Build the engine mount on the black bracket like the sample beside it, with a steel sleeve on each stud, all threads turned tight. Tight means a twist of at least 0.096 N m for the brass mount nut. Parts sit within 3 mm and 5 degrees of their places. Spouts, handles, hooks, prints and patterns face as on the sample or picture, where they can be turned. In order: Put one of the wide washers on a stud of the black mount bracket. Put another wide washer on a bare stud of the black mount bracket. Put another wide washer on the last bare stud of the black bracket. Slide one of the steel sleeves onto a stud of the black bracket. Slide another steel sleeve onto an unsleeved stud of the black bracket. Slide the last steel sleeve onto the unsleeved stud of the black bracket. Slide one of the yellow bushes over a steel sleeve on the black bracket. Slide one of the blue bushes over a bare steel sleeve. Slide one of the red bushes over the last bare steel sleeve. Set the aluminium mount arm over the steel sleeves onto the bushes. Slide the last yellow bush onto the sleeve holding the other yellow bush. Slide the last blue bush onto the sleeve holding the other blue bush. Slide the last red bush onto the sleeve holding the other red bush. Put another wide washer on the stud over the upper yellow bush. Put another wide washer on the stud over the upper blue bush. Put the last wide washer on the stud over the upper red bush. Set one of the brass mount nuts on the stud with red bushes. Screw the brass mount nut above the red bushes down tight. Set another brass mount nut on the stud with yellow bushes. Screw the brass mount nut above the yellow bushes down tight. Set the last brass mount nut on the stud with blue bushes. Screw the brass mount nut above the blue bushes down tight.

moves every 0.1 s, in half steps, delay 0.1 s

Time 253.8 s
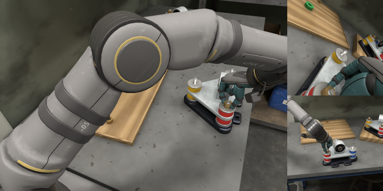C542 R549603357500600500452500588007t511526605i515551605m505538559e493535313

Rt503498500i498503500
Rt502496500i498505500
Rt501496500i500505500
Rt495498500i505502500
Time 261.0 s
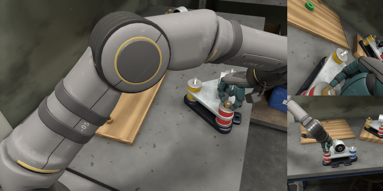C542 R549603357500600500451500587014t512521605i513558605m505537562e493535313

hold
R499498502500490500500
hold
hold
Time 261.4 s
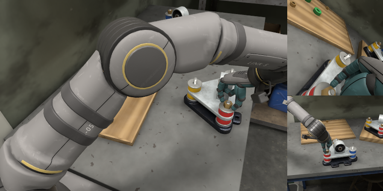C542 R549603357500600500443500582015t512520605i513558605m505537562e495537313

R500500500
hold
hold
R498500499
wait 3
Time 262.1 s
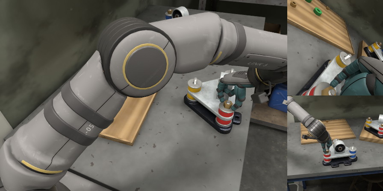C542 R549603357500600500443500582015t512520605i513558605m505537562e495537313

Rt501504500i500498500
Rt500507500i500495500
Ri500495500
Rt500507500i500494500
Rt500501499i500494500
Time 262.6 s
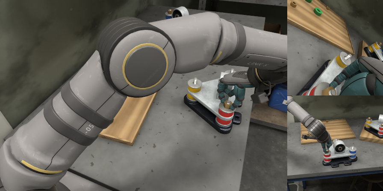C542 R549603356500600500443500582008t513525605i513554606m505537562e495537313

Rt500506498i500495499
Rt502519493i503484494m500500498
Rt503531487i505474487m500500497
Rt504535483i506470483
Rm500500497
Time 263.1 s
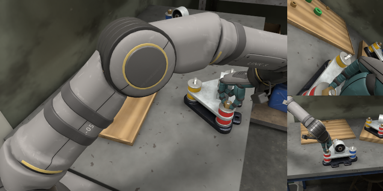C542 R549604357500600500443500582006t513526605i513552605m506537561e495537313

Ri506470483m500500497
R499498502500512500500t505534483
R499498502500528500500m500500497
R500498500500542500500
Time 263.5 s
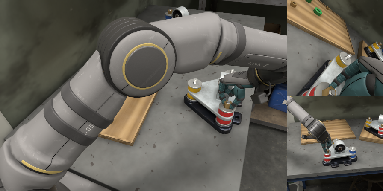C542 R549604356500600500443500582005t512527605i513551605m506537557e495537313

R500498500500546500500
R500498500500546500500m500500498
R500498500500546500500e467472499
R500498500500546500500
